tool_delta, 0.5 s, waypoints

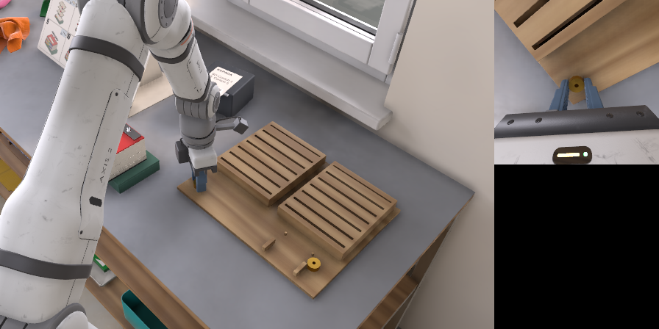R -54 803 760, 1 100 0, 33 0 -94, 25. Camera 826, 4 70 71, 100 -6 0

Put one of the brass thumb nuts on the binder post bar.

R501500485500499500475
